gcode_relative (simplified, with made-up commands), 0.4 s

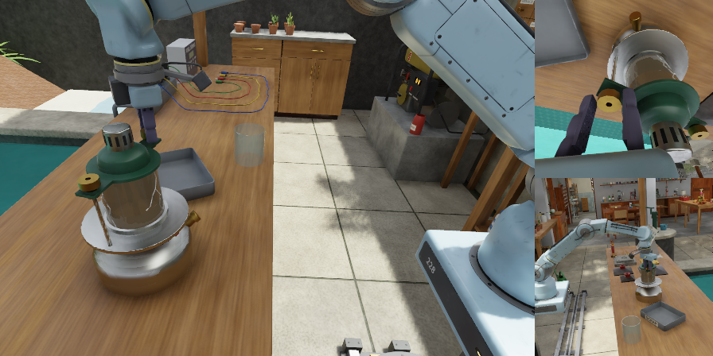R 698 -114 236, 0 0 -100, -52 85 0, 33. Base. Camera 504 343 460, -1 -84 -55, -100 -2 5

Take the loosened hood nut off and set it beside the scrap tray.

G91 G1 X13.0 Y0.9 Z0.1 A0.1 B-0.1 C-47.3 S33.1
